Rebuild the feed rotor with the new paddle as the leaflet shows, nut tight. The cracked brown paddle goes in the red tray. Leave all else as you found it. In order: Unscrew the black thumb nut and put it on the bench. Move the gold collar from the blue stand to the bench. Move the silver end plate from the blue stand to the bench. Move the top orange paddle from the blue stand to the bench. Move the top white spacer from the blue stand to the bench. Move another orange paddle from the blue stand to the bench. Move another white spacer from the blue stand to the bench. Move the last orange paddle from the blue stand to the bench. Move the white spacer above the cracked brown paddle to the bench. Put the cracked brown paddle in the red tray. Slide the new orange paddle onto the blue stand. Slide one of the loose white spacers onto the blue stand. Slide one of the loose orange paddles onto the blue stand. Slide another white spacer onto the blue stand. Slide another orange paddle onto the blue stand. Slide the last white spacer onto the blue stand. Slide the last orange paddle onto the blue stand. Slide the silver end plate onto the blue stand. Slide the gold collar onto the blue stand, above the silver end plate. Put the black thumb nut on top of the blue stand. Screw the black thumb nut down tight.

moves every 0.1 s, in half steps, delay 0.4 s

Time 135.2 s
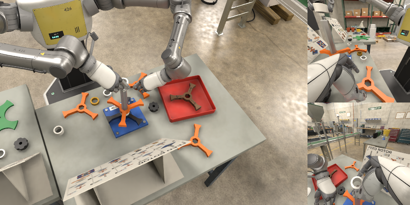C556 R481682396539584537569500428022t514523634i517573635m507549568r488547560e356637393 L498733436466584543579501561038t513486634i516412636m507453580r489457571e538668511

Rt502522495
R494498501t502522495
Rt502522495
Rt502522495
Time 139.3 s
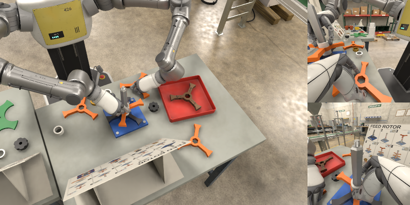C556 R481722396540584537569500427025t514521634i517575635m507549568r488547560e362649389 L493743442467584543580500561032t513485634i516420636m507453580r489457571e539671513

R482470488t499490500i500505500m500500506r501499506 Lt500499500i500503499
R462464489500502500500t500497500m500500506r501499505 Lt500491499i501510498m500500499r500500499
R437474497500506500500t501503500m500499506r500499505 Lt501482497i502517495m500500496r500500497
R419492510500508500500t501506500r500499503 Lt502476496i503521494
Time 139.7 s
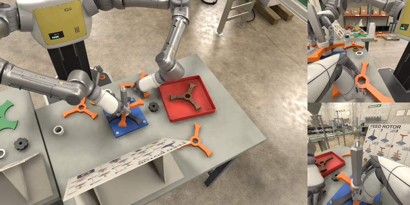C556 R481721395539584537569500427036t513514634i517585635m507548572r489545564e362649389 L493743441467584543580500561028t513483634i516425636m507453580r489457571e539671513

R412516523500510500500r500499502 Lt501477496m500500497r500500497
R412534535500512502500 L496486501t501483497i502515496m500500497r500500497
R415540543500512502500 L496460499t501489499i502510498m500500497r500500497
R423542554500512502500 L493434491500498500500t501489499m500500497r500500497
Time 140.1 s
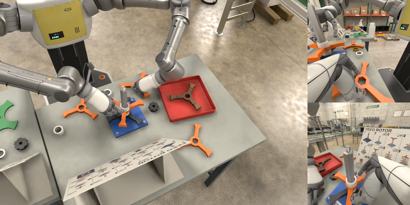C556 R469716394541584535566499425037t513514634i517586635m507547579r489544570e350643390 L493743441467584543580500561026t513482634i516427635m507453577r489456569e539671513

R439540569500514502500 L485416482500494500500t501489499m500500497r500499497e493464495
R467538581500516502500 L480410471500490500500t501486498i501513497m500500497r500499497e490460487
R494532588500516502500 L476410461500488500500t501484497i502515496m500500497e489464479
R512526581500512500500 L473412455500486502500t501482497i502517496m500499497r500499498e488470475
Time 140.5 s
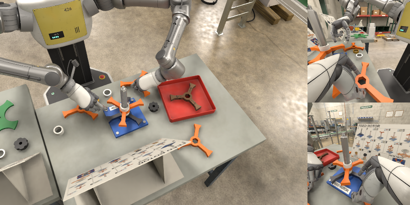C556 R450725404545584531558499418035t513516634i517586635m507547580r489543571e339642390 L492734440467584543579500562027t513482634i517426636m507453573r489456564e539668514

R517518564500508500500 L473412453500486500500t502480496i503519494e486468474
R510510541 L471412454500486500500t502478496i503521494r500499499e484466472
R503502518500502500500 L469410454500486500500t502477495i503522493r500499499
L471410452500486500500t502477495e486482470
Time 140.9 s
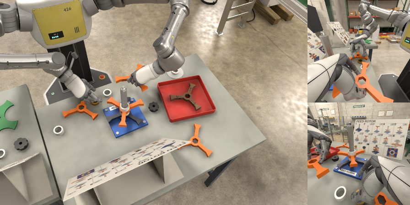C556 R449732421548584527549500413035t513516634i517586635m507547580r489543571e347650387 L487714431462584539573500569026t513482634i516426636m507452569r489455561e536659512

L473412449500486500500t502477495
L480416446500484500500t501477495
L484420442500484500500t502477495
L497438434498484500500t502477495
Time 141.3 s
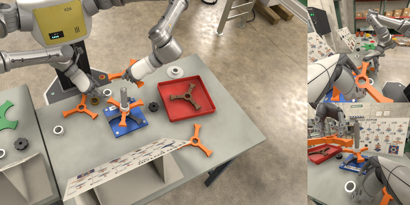C556 R450733424548584526548500412035t513516634i517586635m507547580r489543571e353652387 L482697422460584536566500575026t513481634i516427635m507452568r489454560e533652506

L515464423498486500500t501477495e477512439
L522490428500488500500t501477495
L512514446t501477495
L501516467t501477495
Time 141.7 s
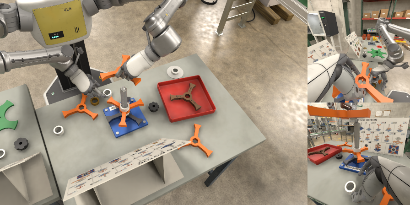C556 R450733424548584526548500412035t513516634i517586635m507547580r489543571e353652387 L480680406455584531556500583026t513481634i516427635m507452568r489454560e528648498

L498508488498498500500t501477495
Lt501477495
Lt501477495
Lt501477495
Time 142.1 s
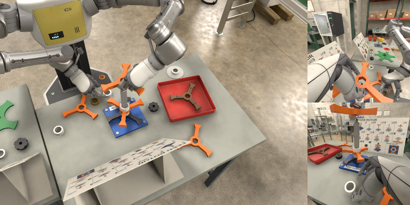C556 R450733424548584526548500412035t513516634i517586635m507547580r489543571e353652387 L482682395454583530553499585026t513481634i516427635m507452568r489454560e524651487

Lt501477495
R500502502 L498502500t501477495
R507512507 L498512498t501477495
R514526512 L495522497t501477495
R518532512 L497530496t501477495
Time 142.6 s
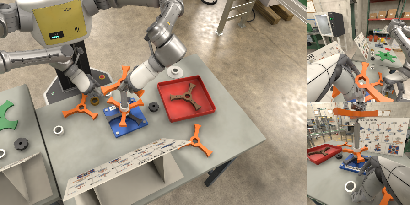C556 R450733424548584526548500412035t513516634i517586635m507547580r489543571e353652387 L482682395453584528552500585026t513481634i516427635m507452568r489454560e525651488

R518532512 L498536500t501477495
R516528510 L498550502t501477495e504518497
R514524510 L498566502t501477496e506526497
R507514505 L498576500t501476496
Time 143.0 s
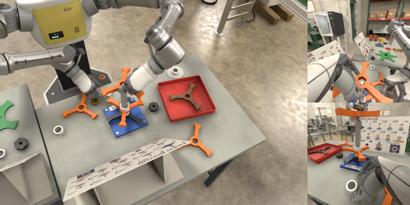C556 R453737426548584526548500412035t513516634i517586635m507547580r489543571e358656386 L482686394453584528552500585026t513481634i516427635m507452568r489454560e525654487

L498582500t501476495
L498576500t501476495i503521494
L498564500t501476495
L498546502t501477495e501522494
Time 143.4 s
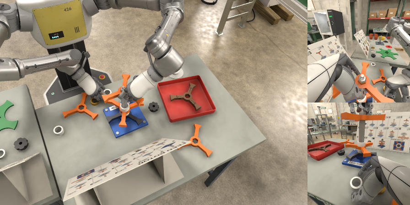C556 R456743428548584526548500412035t513516634i517586635m507547580r489543571e363661386 L482701394453584529552500585027t513482634i516427635m507452568r489454560e527659487

L498528500t501476495
R498498502 L498512500t501476495
Lt501477495
Lt501477495
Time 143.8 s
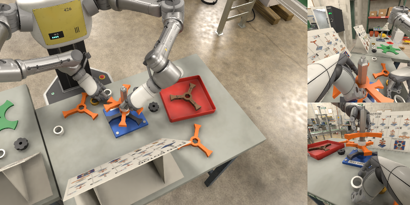C556 R456743427548584526548500412035t513516634i517586635m507547580r489543571e363661386 L482715394453584529552500585026t513482634i516427635m507452568r489454560e528666487

Lt501477495
Rt500499500i500499500 Lt501482497i503516496
R498500500t500502500i499495500 Lt500494499i501506499
Lt500501500i499500500
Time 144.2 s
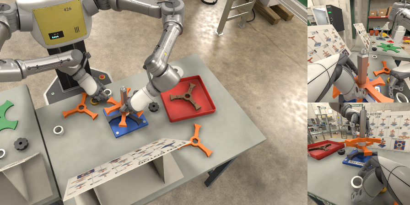C556 R456743428548584526548500412035t513516634i517586635m507547580r489543571e363661386 L482717394453584529552500585026t513482634i516427635m507452568r489454560e529667487

R498500500t501503500i500495500 L498498500i499500500
Rt500503500i500495500 Li500499500
Rt500503500i500495500 Lt500501500
Rt500503500i500495500 Lt499502500i500497500
Rt500504500i500495500 Lt499505500i500492500m500501503r500501503
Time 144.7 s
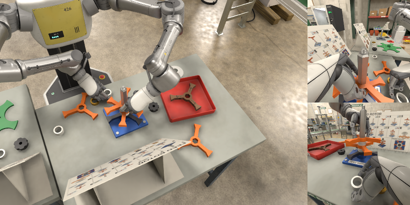C556 R456743427548584526548500412029t513518634i516580635m507547580r489543571e363662386 L482717394453584528552500585029t513484634i516425636m507452568r489454560e528667487

Rt501504500i500495500 L500494500t499506500i500488500m500501507r500502506
Rt500501500i500499500 L511476494500498498500t499503500m500502508r500503507
Rt500508499i501492498m500500499r500500499 L523458489499496494500t500500499m499500507r500501506
Rt501516497i502484496m500500497r500500497 L534454487496490486500t500498500m499500505r500500505
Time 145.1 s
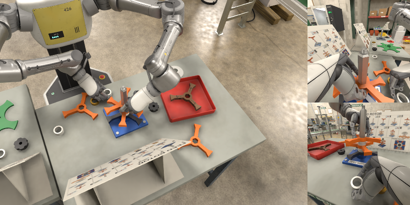C556 R456743427548584526548500412024t514521634i516575636m507547580r489543571e363662386 L482717394453584528552500585036t512487634i516419636m507452570r489455562e528667487

Rt502522495i503479494m500500496 L539464488493484477500t500497500r500500503
Rt501521495r500500497 L537476491490480473500r500500502e499454522
R498494502t502523495i503479494m500500497r500500497 L534486495490478471500
R500474500t502522495m500500497r500500497 L530494496490476471500
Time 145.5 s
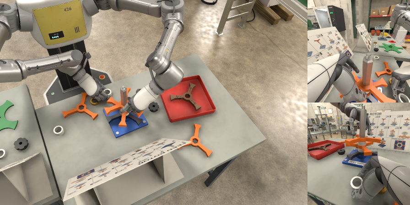C556 R456743427548584526548500412022t514522634i516573635m507547578r489543570e363662386 L488710392456586526549499587040t512488634i516412636m506453578r489456569e528663487

R502450498t502522495m500500497r500500497 L530498498490474473500
R507430495498498500500t502522494m500500497r500501497e486438514 L534500497491472477500m500500501
R519416489500494500500t502522494m500500497r500501497 L538504497491470481500
R530410484500492502500t501522495m500500497r500501497 L544510496490468487500
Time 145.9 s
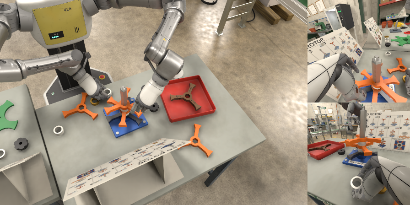C556 R456741427548584526548500412021t514523634i516573635m507547574r489543566e363660386 L496708389472595514533496594037t513486634i516412636m506453580r489456571e528653493

R535410477500490500500t501522495m500501497r500501498 L546514493491466491500
R537412475500490500500t501522495r500501499 L548516493492464497500e499490510
R537412475500490500500t501522495m500501499r500502499 L546516493492464501500
R537410475502490498500t501522495 L546516495492464503500
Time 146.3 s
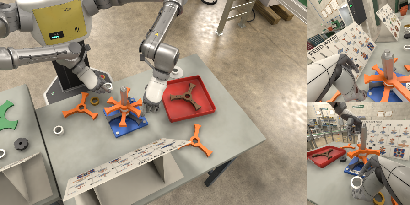C556 R462722425546584527551500414021t514523634i516573635m507547570r489545561e359646390 L507709387483599501508500600037t513486634i516412636m506453580r489456571e529648499

R537410475502490498500t501522495e492474511 L548518495492464503500
R536412473500490500500t501522495 L548520495491466505500
R536414469500488500500t501522494 L546520495491466507500
R535416461500488498500t501522494 L546522493491466509500
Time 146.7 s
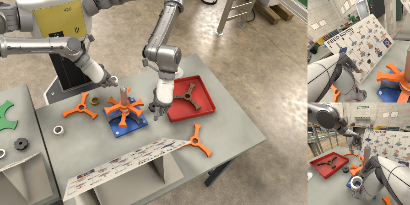C556 R470703419544584531557500418022t514523634i516573635m507548568r489547560e356636394 L518713385483598492481505598037t513486634i516412636m506453580r489456571e529646502

R527424452500488498500t501522495 L544520494491466509500
R513448435502490498500t501522495i503478493 L544520494492466511500
R502478427502490498500t501522495 L544518494492466511500
R501502437t501522495 L544520494492466511500
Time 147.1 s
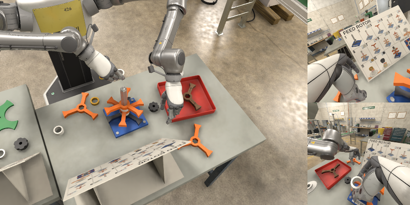C556 R477687413541585534563500423021t514523634i516573635m507548568r489547560e356633395 L527717384481597482460508591037t513486634i516412636m506453580r489456571e531651503

R506516457500498498500t501522495 L542520496491468509500e505528493
R505512481t501522495 L542518496491468509500
Rt501522495 L542518496492466511500
Rt501522495 L542518496494466511500
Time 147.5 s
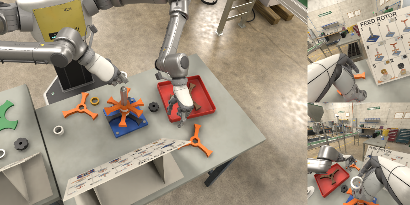C556 R480681397539584537569501427022t514523634i516573635m507548568r489547560e355641391 L538722381478593470435509575037t513486634i516412636m506453580r489456571e534658504

Rt501522495 L540520494493466509500
Rt501522495 L541520492493466507500
R498500500t501522495 L542520494493466509500
Rt501522495 L542518494491466509500
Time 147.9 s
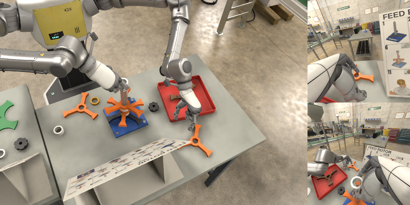C556 R481682396539584537569500427022t514523634i516573635m507548568r489547560e356644390 L548726380479589460417506556037t513486634i516412636m506453580r489456571e535663503

Rt501522494 L538518495493468507500
Rt501522494 L530514496495474505500
Rt501522495 L520510497497480505500e493512479
Rt501522495 L510504499
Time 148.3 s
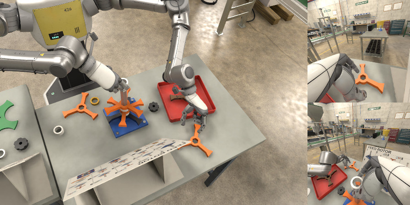C556 R481682396539584537569500427022t514523634i516573635m507548568r489547560e356644390 L557730378483586452407502536037t513486634i516412636m506453580r489456571e535670500

Rt501522495 L502498502498496498500
Rt501522495
Rt501522495 L496496503500500500500
Rt501522495 L498496500
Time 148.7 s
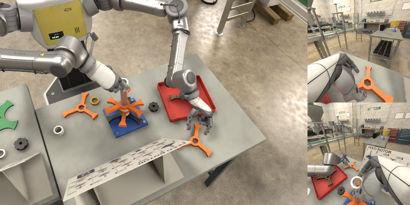C556 R481682396539584537569500427022t514523634i516573635m507548568r489547560e356643390 L562733377488584447402499522037t513486634i516412636m506453580r489456571e534672497

Rt501522495 L498496500
R496500501t500522495 L496500499
R498510500t500522494 L495510491
R500522498t500522494 L495524482
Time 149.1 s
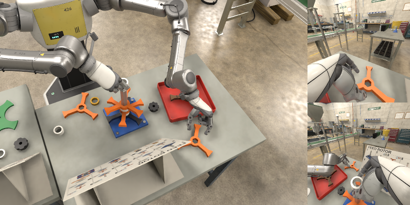C556 R481682396539584537569500427022t514523634i516573635m507548568r489547560e356643390 L562733377488584447402500522037t513486634i516412636m506453580r489456571e534672497

R500530498t500522495 L495532479
R498534500t500522495 L495532479
R496540503t500522495e505516495 L493526481500500498500
R496552503t500522495e505520493 L492520487
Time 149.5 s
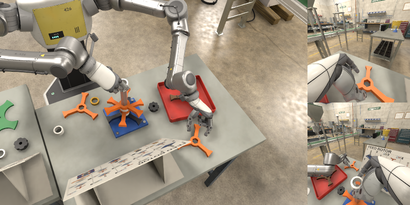C556 R481685396539584537569500427022t514523634i516573635m507548568r489547560e356645390 L562736375488584447402500522037t513486634i516412636m506453580r489456571e534675495

R496566501t500522495e509530491 L495512493
R498576500t500522495e508536489 L498502498
R498570502t500522494
R496556503t500522494
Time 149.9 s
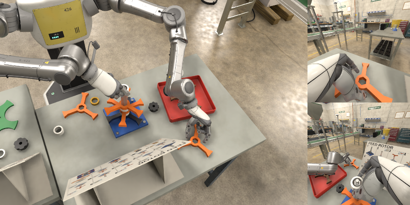C556 R481694396539584537569500427022t514523634i516573635m507548568r489547560e357648389 L561742371488584447402500522037t513486634i516412636m506453580r489456571e532680490

R496540503t500523495
R498526502t500522495
Rt500522495
R496502501t500522495
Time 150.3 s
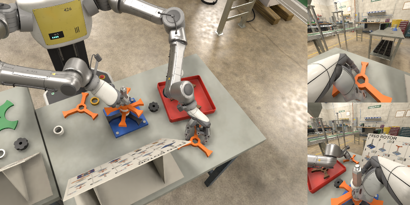C556 R481710395539584537569500427022t514523634i516573635m507548568r489547560e358653387 L561743370488584447402500522037t513486634i516412636m506453580r489456571e531680490

Rt500523495
Rt500522495
Rt500517497i503484496 Li500502500
Rt500506499i501494499 Lt500497500i500505500
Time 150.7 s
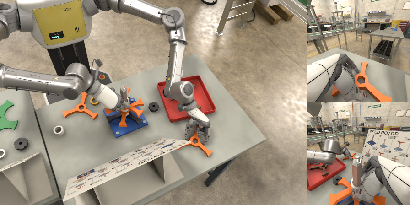C556 R481713395540584537569500427022t514523634i516573635m507548568r489547560e358655387 L561743370488584447402500522037t513486634i516413636m506453580r489456571e531680490

R498498500t500499500i500501500 L498500500
Li500506499
Lt500498500i500506499
Rt500499500i500501500 Lt500497500i500506500
Rt500497500i500503500
Rt499494500i500509500m500499503r500499503 Lt501496500i500501500
R496494501t499494500i500510500m500499507r500497506 Lt501496500i500499500
